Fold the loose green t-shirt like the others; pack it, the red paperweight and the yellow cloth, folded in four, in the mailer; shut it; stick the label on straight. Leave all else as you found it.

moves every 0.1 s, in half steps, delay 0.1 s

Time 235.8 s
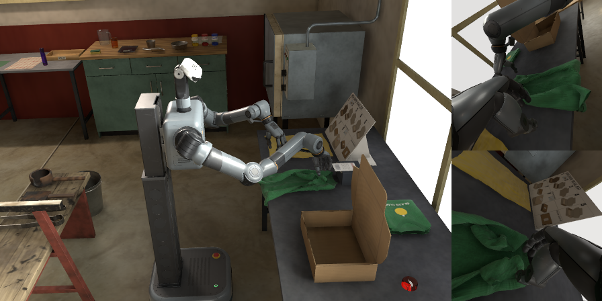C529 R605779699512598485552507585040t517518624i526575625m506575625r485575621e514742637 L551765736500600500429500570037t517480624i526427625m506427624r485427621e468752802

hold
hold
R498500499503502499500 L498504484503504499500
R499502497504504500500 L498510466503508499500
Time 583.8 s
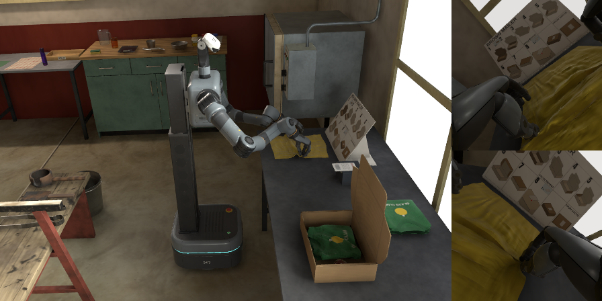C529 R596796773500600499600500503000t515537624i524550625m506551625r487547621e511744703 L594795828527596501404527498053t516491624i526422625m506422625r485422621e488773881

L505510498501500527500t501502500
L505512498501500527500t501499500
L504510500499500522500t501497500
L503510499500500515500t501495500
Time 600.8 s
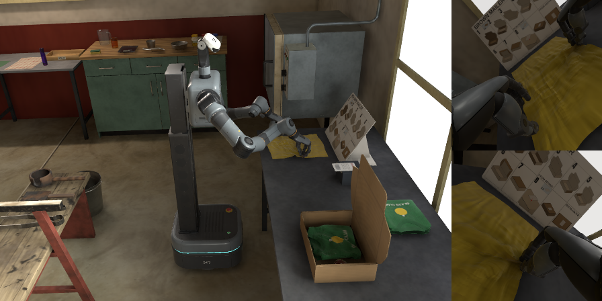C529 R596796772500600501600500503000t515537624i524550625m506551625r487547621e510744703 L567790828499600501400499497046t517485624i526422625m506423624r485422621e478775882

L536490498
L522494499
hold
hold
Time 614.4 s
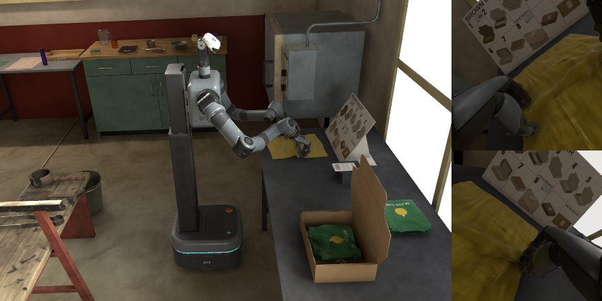C529 R596796772500600501600500503000t515537624i524550625m506551625r487547621e510744703 L588798828500600499400500492043t516486624i526428625m506427625r485428621e492773877

Lt501494500i500505500m500505500r501506500
Lt501493499i500505500m500505500r501506500
Lt501492499i500505500m500505500r501506500
Lt501492500i500505500m500505500r501506500
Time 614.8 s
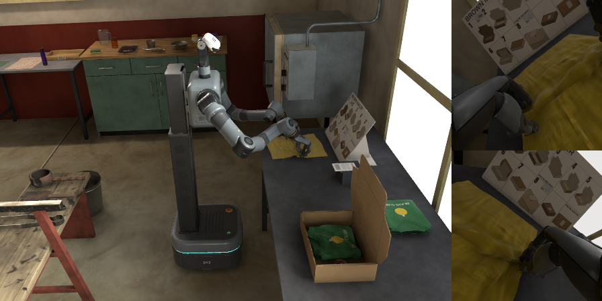C529 R596796772500600501600500503000t515537624i524550625m506551625r487547621e510744703 L588798828500600499400500492032t516482624i525434625m506434625r486436621e492773876

L499508502i500505500m500505500r501506499
Lt500494500i499505500m500505500r501506499
Lt500492500i499505500m500505500r501506500
Lt500492500i499506500m500505500
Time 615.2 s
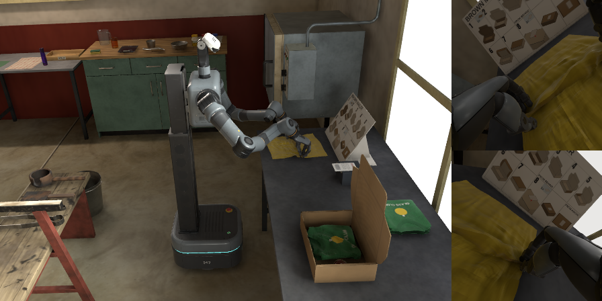C529 R596796772500600501600500503000t515537624i524550625m506551625r487547621e510744703 L588798828500600499400500492020t516477624i525440625m506440625r487444621e492773877

Lt500492500i499506500m500505500r500505500
Lt501491499i499506500m500506500r501506500
Lt501490499i499507499m500506500
Lt501490499i499506499m500506500
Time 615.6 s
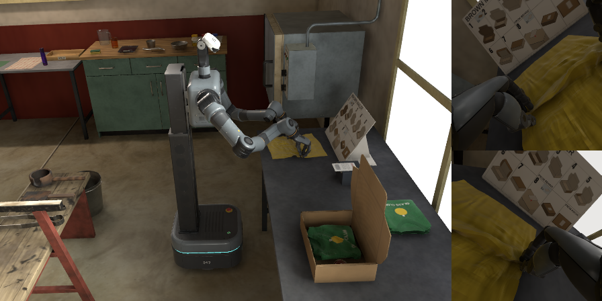C529 R596796772500600501600500503000t515537624i524550625m506551625r487547621e510744703 L588798828500600499400500492010t516472625i524446625m506445625r487449621e492773877

Lt501491499m500506499
Lt501492499i500503499
Lt501493498i500503499m500502499
Lt502480494i499510496m500505498
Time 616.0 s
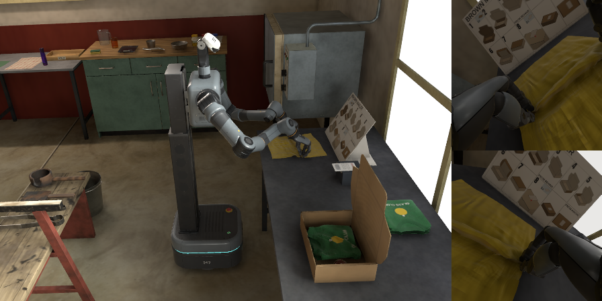C529 R596796772500600501600500503000t515537624i524550625m506551625r487547621e510744703 L588798828500600499400500492000t516467625i524451625m506451625r487452621e492773877

Lt504468487i499517492m500509495
Lt505463483i498520490m500510494
L501508503
Lm500510494
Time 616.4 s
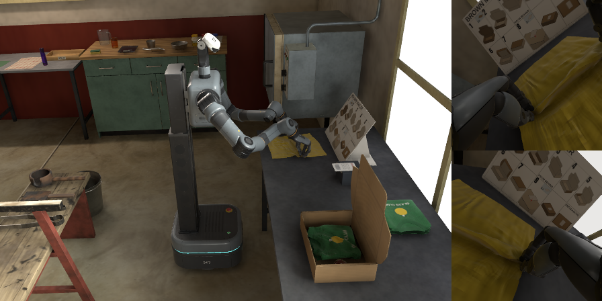C529 R596796772500600501600500503000t515537624i524550625m506551625r487547621e510744703 L588798828500600499400500492000t516465624i524451624m506452625r487452621e492773877

hold
L501508503
hold
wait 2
L501510503
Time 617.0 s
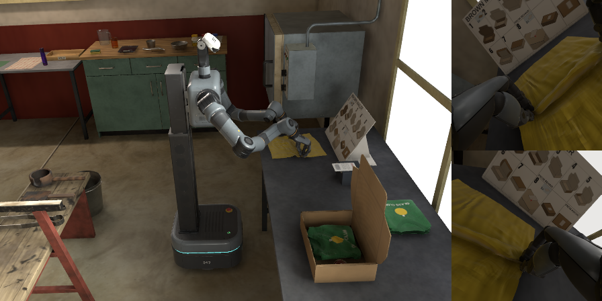C529 R596796772500600501600500503000t515537624i524550625m506551625r487547621e510744703 L588798828501600499400501492000t516464624i524451624m506452625r487452621e492773877

hold
hold
L501508503
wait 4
L501510503
hold
hold
R502498501 L501504503
R502494501 L501498503502500501500
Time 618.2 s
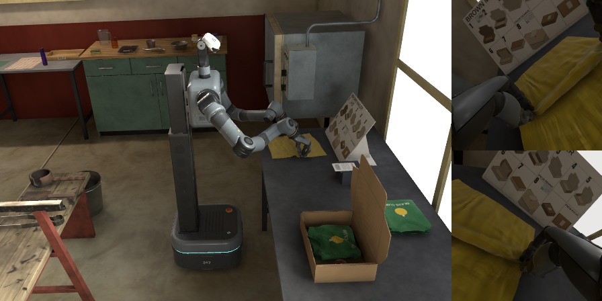C529 R596796772500600501600500503000t515537624i524550625m506551625r487547621e510744703 L588798828501600499400501492000t516464624i524451624m506452625r487452621e492773877

R502490501 L504490502m500511494
R500486500 L504480502500502500500
R498484499498500499500 L504476502500502500500
R497484501 L502478501502502501500
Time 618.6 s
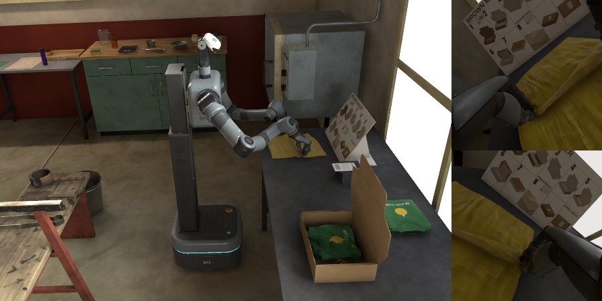C529 R596794772500600501600500503000t515537624i524550625m506551625r487547621e510743702 L588796828500600500400500493000t515464624i524451624m506452625r487452621e493773876

R500486500 L503482499
R500490500 L503486499500502500500
L502492501
hold
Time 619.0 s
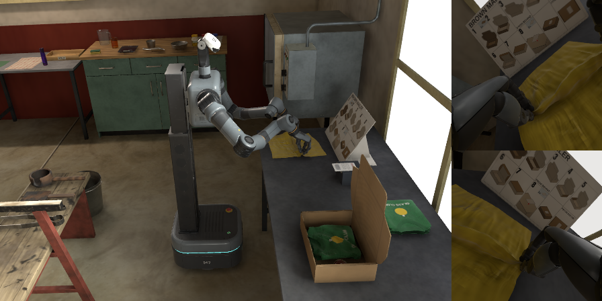C529 R596791772500600500600500503000t515537624i524550625m506551625r487547621e511742702 L589792828500600501400500494000t515464624i524451624m506452625r487452621e495772876

hold
hold
R500492500 L503492499
R502484501 L507482499
R503474499 L511472500500502500500
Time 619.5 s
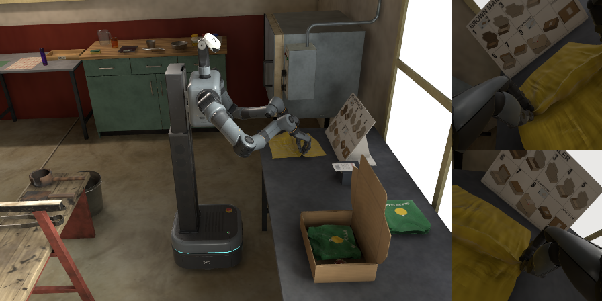C529 R596790772500600500600500503000t515537624i524550625m506551625r487547621e511742702 L590790828500600500400500494000t515464624i524451624m506452625r487452621e497772876

R503466499 L515466500500504500500
R504462500499502502500 L515462500500504500500
R504464500e512480497 L515462500500504500500
R504464500 L515462500500504500500
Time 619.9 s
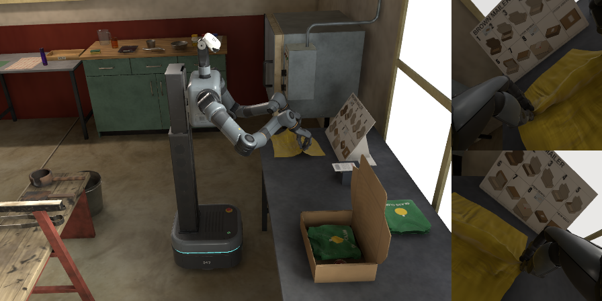C529 R597783772500600500600500502000t515537624i524550625m506551625r487547621e513739701 L593783828500600500400500497000t515464624i524451624m506452625r487452621e501770875

R504462500 L518460499
R507462499 L518462499500502500500
R511464500 L520464500
R513464499500502500500 L519464502500502500500
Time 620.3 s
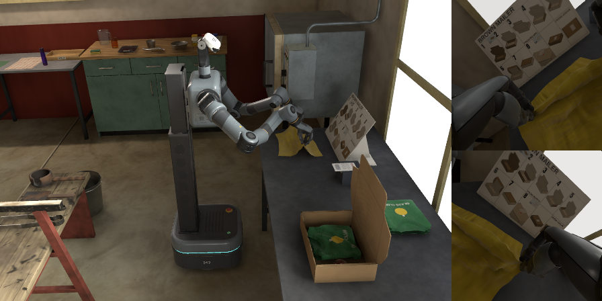C529 R598776772500600500600500501000t515537624i524550625m506551625r487547621e514736701 L596776828500600500400500499000t515464624i524451624m506452625r487452621e506768874

R515464500 L520464500
R515464500 L520464500
R515464500 L520464500
R517464501 L520464500500502500500
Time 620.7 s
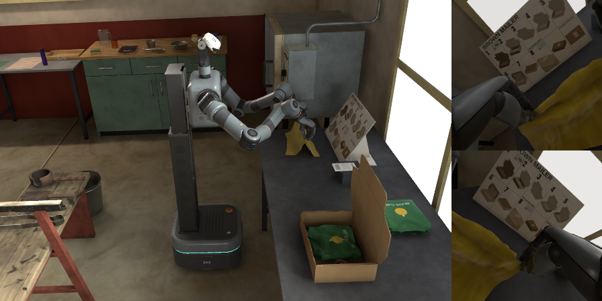C529 R601767772500600500600500500000t515537624i524550625m506551625r487547621e518733703 L601767828500600500400500499000t515464624i524451624m506452625r487452621e513763872

R517464501500502500500 L521464498
R517464501 L522464501
R516466498 L520464500
R513470499 L515470500
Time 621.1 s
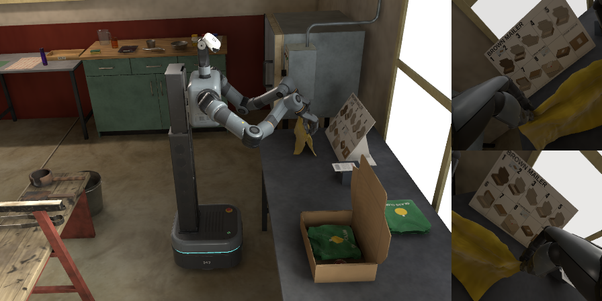C529 R605759772500600500600500500000t515537624i524550625m506551625r487547621e521730704 L605759828500600500400500500000t515464624i524451624m506452625r487452621e519759870

R509478500 L511478500
R504488500 Le508492506
L503496499
R500500500 L500500500
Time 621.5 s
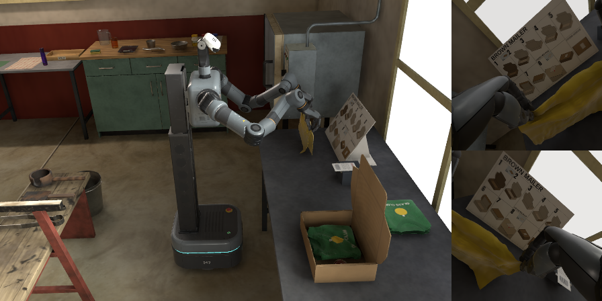C529 R607756772500600500600500500000t515537624i524550625m506551625r487547621e522729705 L607756828500600500400500500000t515464624i524451624m506452625r487452621e521757870

hold
hold
hold
hold
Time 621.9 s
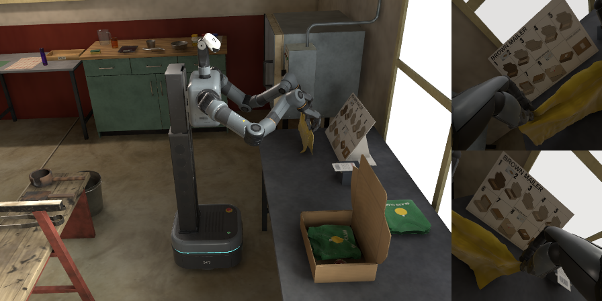C529 R607756772500600500600500500000t515537624i524550625m506551625r487547621e523729705 L607756828500600500400500500000t515464624i524451624m506452625r487452621e521757871

hold
hold
hold
hold
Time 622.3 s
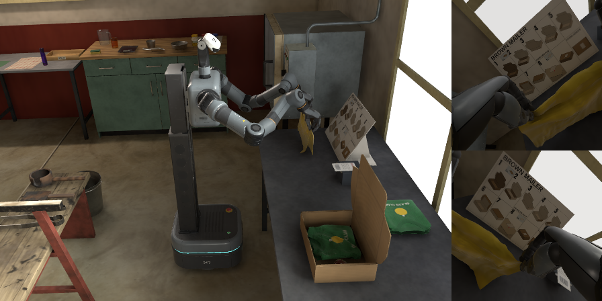C529 R607756772500600500600500500000t515537624i524550625m506551625r487547621e523729705 L607756828500600500400500500000t515464624i524451624m506452625r487452621e521757871

hold
hold
hold
R501496498 L502496501
